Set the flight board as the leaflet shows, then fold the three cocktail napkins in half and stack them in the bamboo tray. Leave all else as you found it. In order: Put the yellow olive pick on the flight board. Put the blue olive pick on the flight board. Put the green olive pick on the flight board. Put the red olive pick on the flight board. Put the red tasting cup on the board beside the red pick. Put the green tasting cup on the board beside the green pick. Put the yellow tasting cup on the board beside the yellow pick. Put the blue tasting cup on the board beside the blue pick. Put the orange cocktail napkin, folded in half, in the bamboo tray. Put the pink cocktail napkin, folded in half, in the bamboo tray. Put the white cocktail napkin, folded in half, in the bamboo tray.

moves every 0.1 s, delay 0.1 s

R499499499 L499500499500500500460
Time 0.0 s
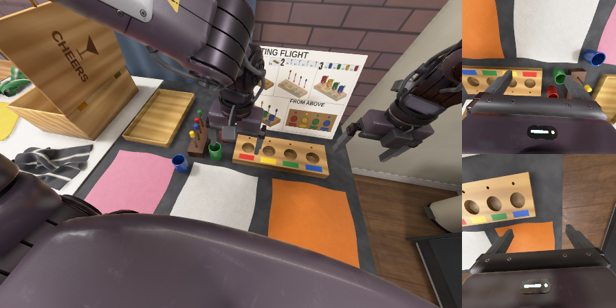C557 R587590308500600500597500475110e610502238 L502587312500600500403500525110e439479277

L495500502500500500460e498502505
L490501506500500500460e491505510
L481504511500500500460e485508513
L473506517500500500460e488504504
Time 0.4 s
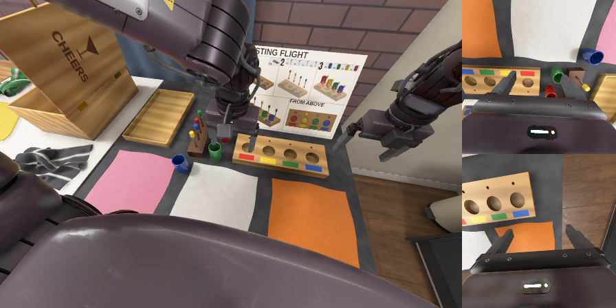C557 R587590307500600500597500475110e610502238 L499587314500600500403500525086e437480279

L474506516500500500466e499496492
L486502507e504495492
hold
hold
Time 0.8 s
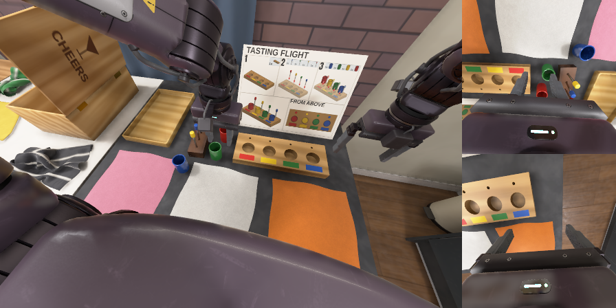C557 R587589307500600500597500475110e611502238 L491589319500600500403500525045e434480278

hold
L499500500
hold
hold
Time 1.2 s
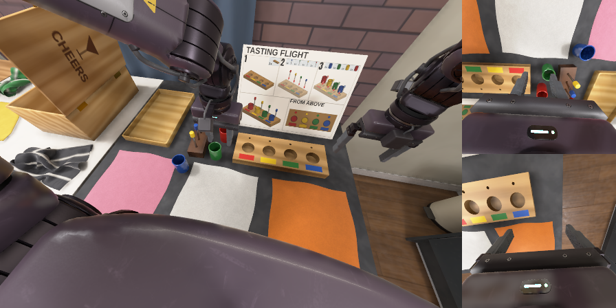C557 R587590307500600500597500475110e610502238 L491590319500600500403500525045e434480278

hold
L498499498
hold
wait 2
B500500495
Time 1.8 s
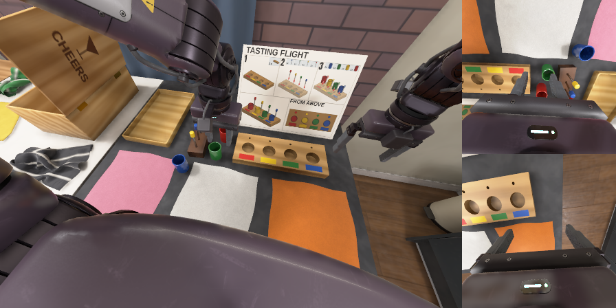C557 R587589307500600500597500475110e610502238 L491589319500600500403500525045e434480278

B500500482
B500500466
B500500451
B500500441
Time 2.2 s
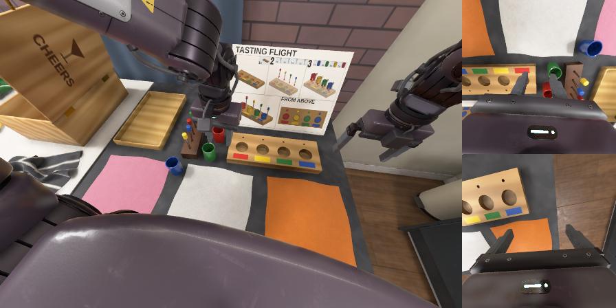C557 R587589307500600500597500475110e610502240 L491589319500600500403500525045e433480276

B500500435
B500500435
B500500440
B500500450
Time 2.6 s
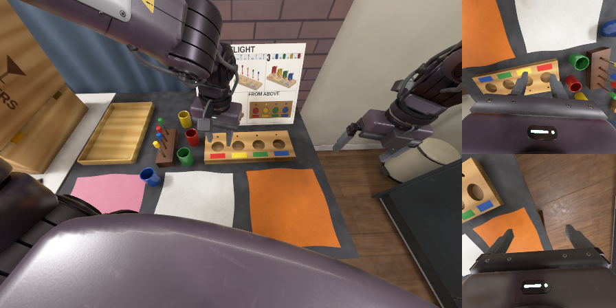C557 R587590307500600500597500475110e610502240 L491589319500600500403500525045e433480276

B500500463
B500500479
hold
hold
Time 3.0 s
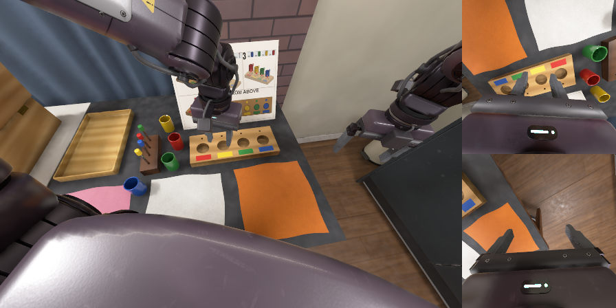C557 R587590307500600500597500475110e610502238 L491589319499600500403499525045e434480278

hold
hold
L500499499
hold
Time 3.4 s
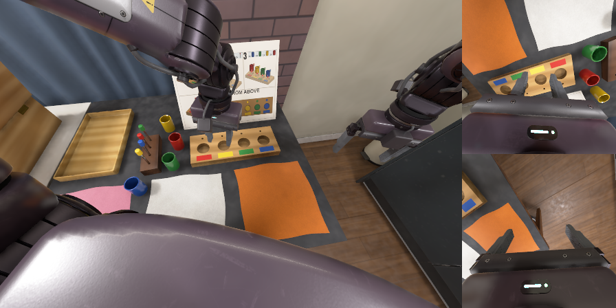C557 R587589307500600500597500475110e611502238 L491589319500600500403500525045e434480278

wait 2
R499498499 L499499499
R499495499e499496502 L499496499e501496502
R499491499e499491503 L499490499e502491502
R499486499e499486503 L499486499e502486502
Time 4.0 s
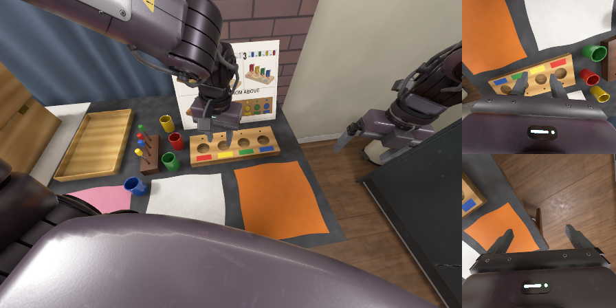C557 R587589307500600500597500475110e610502237 L491589319500600500403500525045e434480277

R499482499e499482503 L499482499e502483502
R499477499e499479502 L499478499e501480501
R499474499e498478501 L499474499e500479500
R499475499e498478502 L499475499e500479500
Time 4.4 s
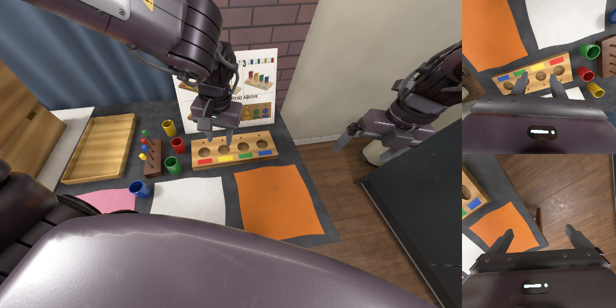C557 R587589307500600500597500475110e610502237 L491589319500600500403500525045e434480277

R499477499e499479502 L499477499e501480501
R499478500e499480502 L499479500e502480501
R499480500e499480503 L499481500e502481502
R499481499e499480503 L499481499e502481502
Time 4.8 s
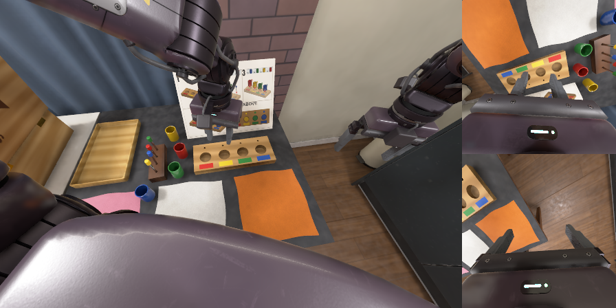C557 R587587307500600500597500475110e610502237 L491587319500600500403500525045e434480276

R499481498e500480502 L499481499e502481502
R499479499e499480502 L499479499e502481502
R499479499e499480503 L499480499e501481502
R499479499e499480503 L499479499e501481502
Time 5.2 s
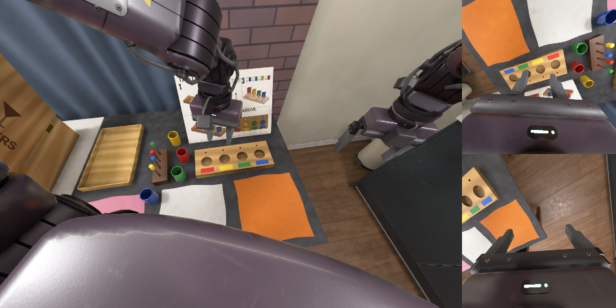C557 R587588307500600500597500475110e610502237 L491587319500600500403500525045e434480276

R499480499e500480503 L499480499e502481502
R499479499e499480503 L499480499e502480502
R499480499e499480503 L499481499e502480502
R499480499e499480503 L499480499e502480502
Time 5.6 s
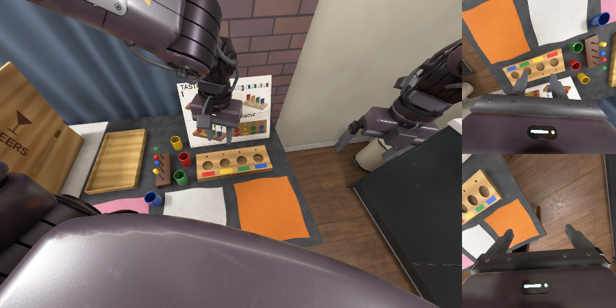C557 R587588307500600500597500475110e610502237 L491587319500600500403500525045e434480276

R499480499e499480503 L498480499e502480502
R498479499e499480502 L498479499e501480502
R498480499e499480503 L499480499e502481502
R499480499e499480503 L499480499e502481502
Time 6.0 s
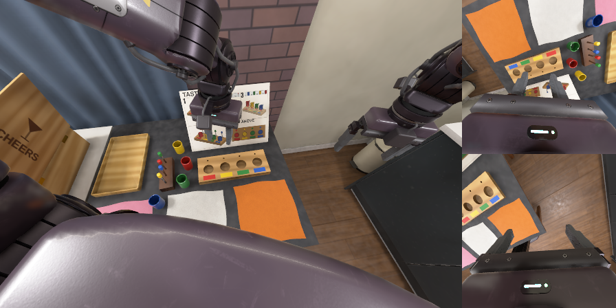C557 R587588307500600500597500475110e610502237 L491588319500600500403500525045e433480276

R499479499e499480502 L499480499e502481502
R499479499e499480502 L499480499e502481502
R499480499e500481503 L499480499e502481503
R499483499e500481504 L499483499e503481504
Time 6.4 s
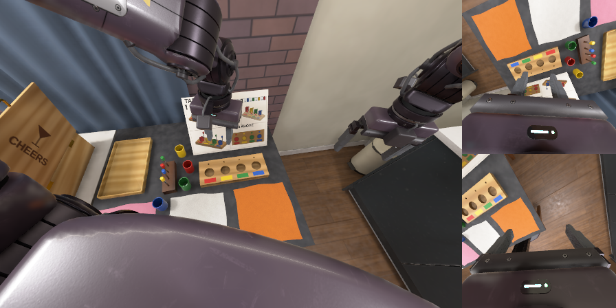C557 R587588307500600500597500475110e610502237 L491588319500600500403500525045e434480276

R499488499e500484504 L499488499e504484506
R499493499e500491503 L499493499e503491504
L499497499e502497502
hold
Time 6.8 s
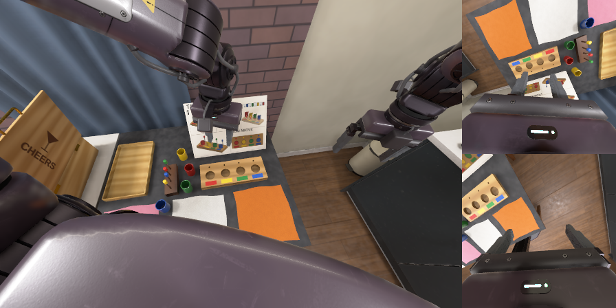C557 R587590307500600500597500475110e610502238 L491589319500600500403500525045e434480278

hold
L498500499500497500500
L497502499500494500500e496505509
L496504500500489500500e491508515
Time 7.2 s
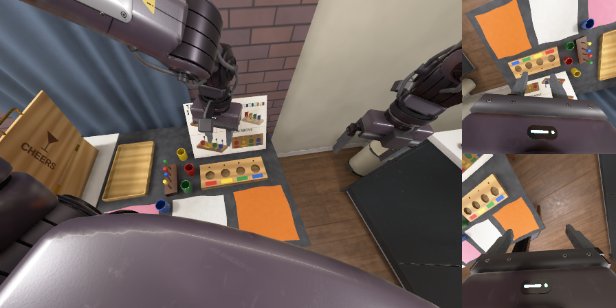C557 R587590307500600500597500475110e610502238 L490590319499600500403499522045e434480278

L494506500500485500500e489511518
L493508500500483500500e486514521
L492509500500482500500e484517523
L492509500501482500500e484519523
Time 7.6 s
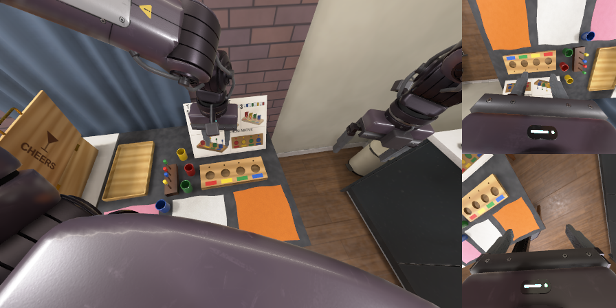C557 R587589307500600500597500475110e610502237 L488593320500600499400500499045e429485285

L492509499501482500500e484520522
R499499498 L491509499500481500500e485521521
L491509499500481500500e485523520
L491509499500482500500e485524519
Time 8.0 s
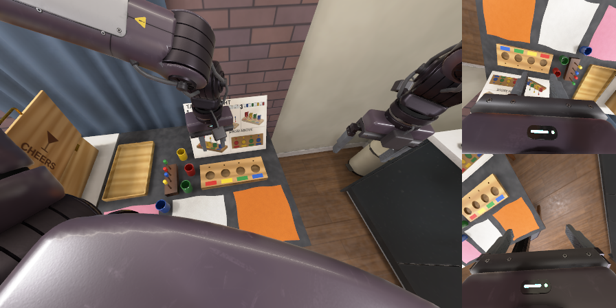C557 R587589307500600500597500475110e610502237 L485597320500600500404500471045e421494294

L491509500500482500500e488519514
L490509500500482500500e491515510
L490510499500482500500e490518510
L490510498500482500500e490517508
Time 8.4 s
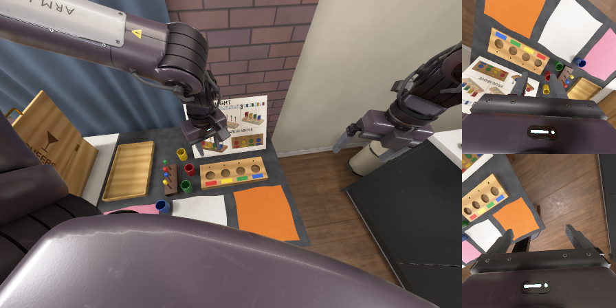C557 R587590307500600500597500475110e611503237 L481602320500600500416500445045e415503300

L489510499501481500500
L489510499501481500500
L489511499500482500500
L489511499500482500500
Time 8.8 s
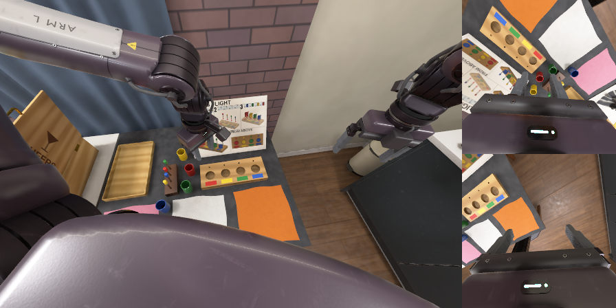C557 R587590307500600500597500475110e611502237 L477607320500600500436500423045e410509302

L489510499500482500500
L488511499500482500500e490515503
L487511499500482500500e489518503
L486511499500482500500
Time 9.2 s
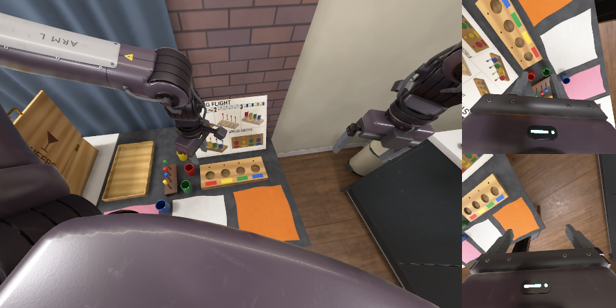C557 R587589307500600500597500475110e610502237 L472612320500600500460500409045e406514303

L485512499500482500500
L484513499500481500500
L484512499501481500500
L483513498501482500500
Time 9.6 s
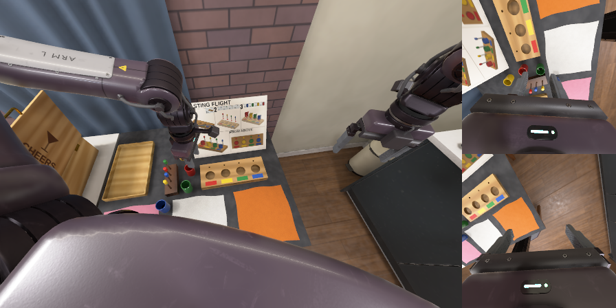C557 R587589307500600500597500475110e611502237 L465618320500600500487500401045e400520302

L483513498500482500500
L482513498500482500500
L482513498500482500500
L482513498500482501500e487518494
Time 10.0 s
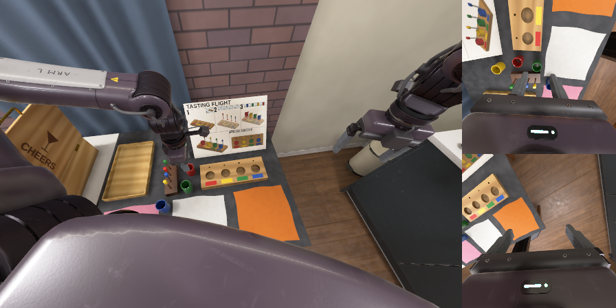C557 R587589307500600500597500475110e611502237 L458624320500600500516500401045e393526299

L482513499500481501500
L482514499500481500500
L482514498500482500500
L483513498500482500500e488518489
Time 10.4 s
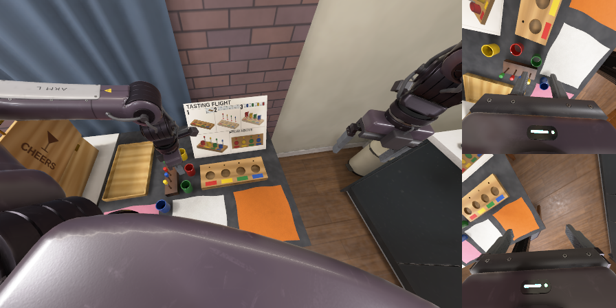C557 R587590307500600500597500475110e611502237 L450630320500600499543500410045e387534294

L484513498501482500500
L485513498501482500500
L485512498500482500500e494513491
L486512498500482500500e494513491
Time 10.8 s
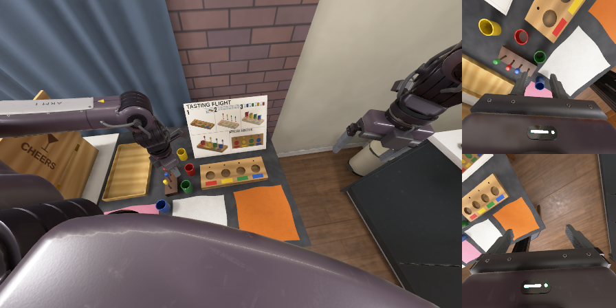C557 R587589307500600500597500475110e611502237 L443636320500600500567500425045e382541289

L487512498500482500500e495511492
L488512498500481500500e495510493
L488512498500481500500
L488512498501482500500
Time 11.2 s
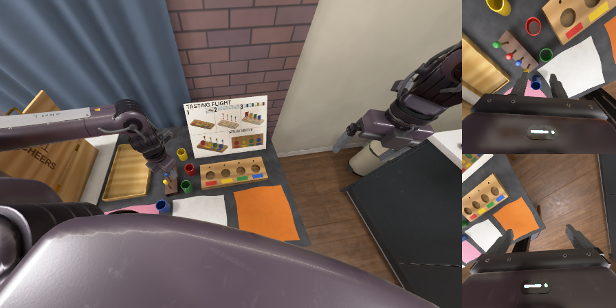C557 R587590307500600500597500475110e611503237 L437642319500600499585499448045e379547284

L488512498501482501500
L488512497500482501500
L489512498500482500500
L490512498500482500500
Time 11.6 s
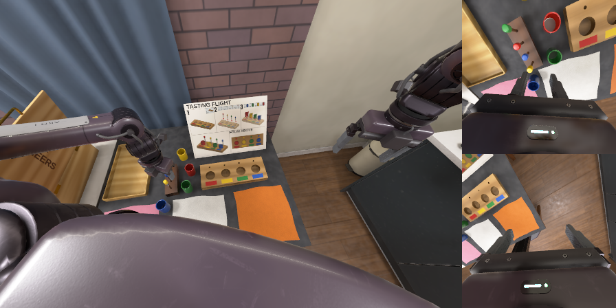C557 R587590307500600500597500475110e611502237 L432648319500600500596500473045e377549280

L490512498500482500500
L490511498500483500500
L491509498501484500500
L494507498501488500500
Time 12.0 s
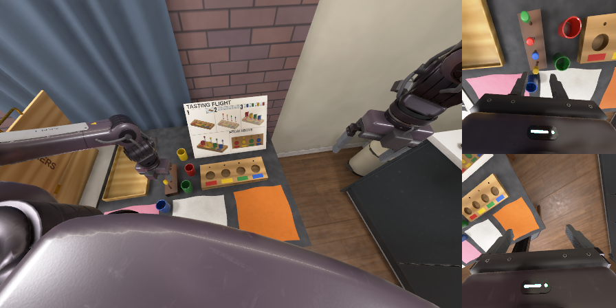C557 R587590307500600500597500475110e611502237 L427653318500600499600500500045e376550278

L497505498500492500500
L499502498500496500500
L500500499
hold
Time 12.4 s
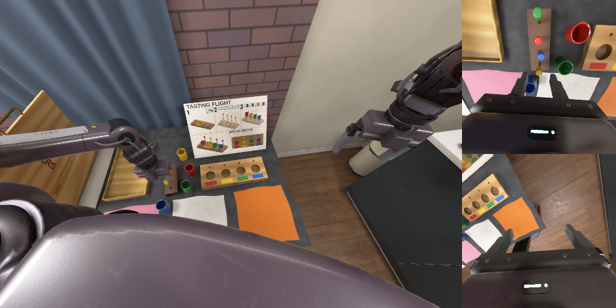C557 R587590307500600500597500475110e611502237 L426655318500600500599500511045e375551277

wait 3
L501499499
hold
L501499499
hold
hold
L501505499
L501511499
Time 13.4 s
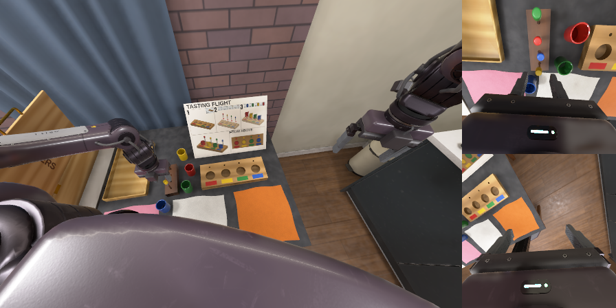C557 R587590307500600500597500475110e611502237 L426656318500600500599500511045e375551277

L500516499e504503508
L501519499e504505509
L501517499e505505510
L501513498
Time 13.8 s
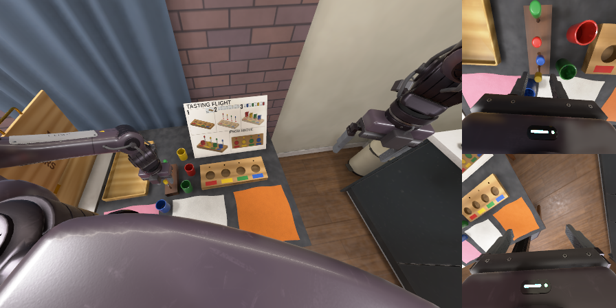C557 R587589307500600500597500475110e611502237 L426663318500600500599500511045e377552280

L500507499
L500501499
hold
hold
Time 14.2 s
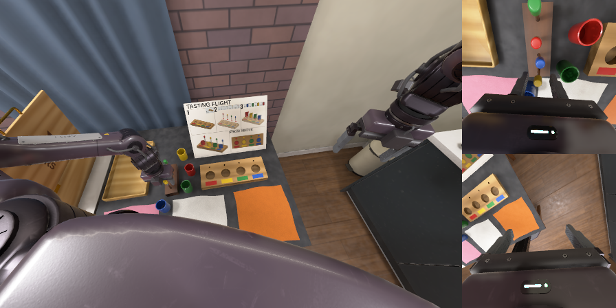C557 R587589307500600500597500475110e611502237 L426666318500600500599500511045e378553282

L500499499500500500493
hold
hold
hold
L501499499500500500493
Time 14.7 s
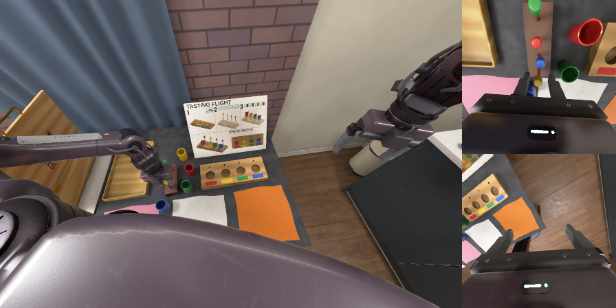C557 R587589307500600500597500475110e611502237 L426666318500600500599500511038e378553282

hold
L500500499500500500493
hold
L500499498500500500493
